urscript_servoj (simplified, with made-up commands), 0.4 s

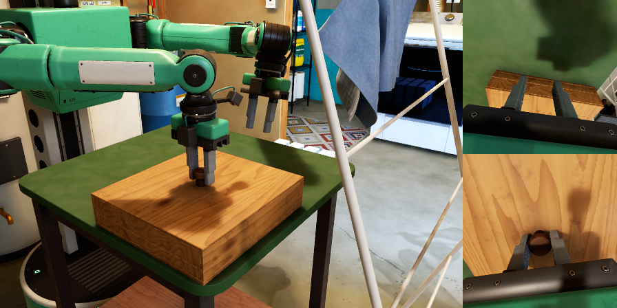R joints 94 23 -95 62 -86 88 -51, 754 -171 91, 1 0 -100, 100 0 1, 31. L joints 89 21 -81 68 96 -87 -43, 722 72 125, -1 -26 -97, 100 1 -1, 40. Torso joints 548. Base. Camera 1243 -689 435, -58 72 -39, 78 62 -1
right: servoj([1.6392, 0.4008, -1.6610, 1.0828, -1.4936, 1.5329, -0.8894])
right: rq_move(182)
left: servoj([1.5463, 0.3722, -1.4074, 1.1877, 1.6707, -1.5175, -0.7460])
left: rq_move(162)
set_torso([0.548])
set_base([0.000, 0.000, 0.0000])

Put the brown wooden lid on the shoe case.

right: servoj([1.6527, 0.3958, -1.6570, 1.0760, -1.4850, 1.5567, -0.8912])
right: rq_move(129)
set_base([0.000, 0.000, 0.0004])
